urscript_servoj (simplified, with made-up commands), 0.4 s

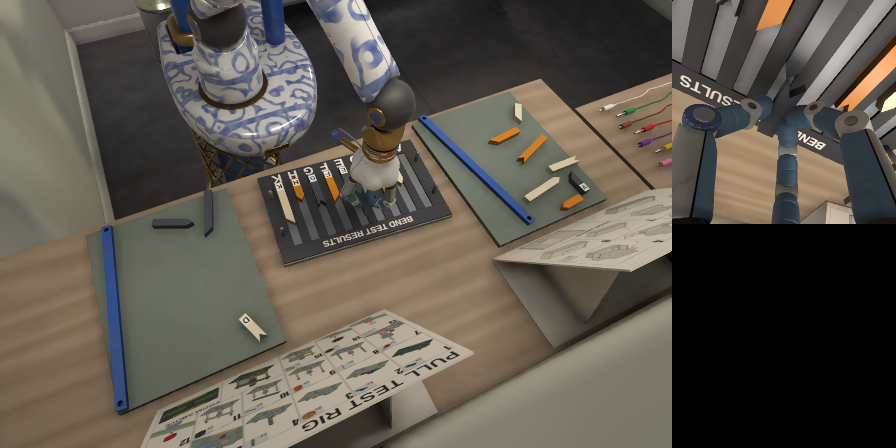R joints -15 28 7 108 -7 46 -59, 471 142 64, -1 -4 -100, 10 99 -4, 9, tips 0 -19 145, 6 7 141, -5 7 141. Torso joints 558. Base. Camera 846 -123 751, -44 23 -87, 42 91 3
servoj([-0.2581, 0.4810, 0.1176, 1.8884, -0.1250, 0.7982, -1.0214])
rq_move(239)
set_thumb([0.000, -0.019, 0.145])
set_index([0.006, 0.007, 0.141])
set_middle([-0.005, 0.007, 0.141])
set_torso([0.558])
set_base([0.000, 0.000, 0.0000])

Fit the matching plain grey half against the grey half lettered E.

servoj([-0.2596, 0.5037, 0.1102, 1.8947, -0.1328, 0.7661, -1.0132])
rq_move(255)
set_thumb([0.000, 0.003, 0.134])
set_index([-0.010, -0.006, 0.128])
set_middle([0.010, -0.006, 0.128])
set_base([0.000, 0.000, 0.0001])
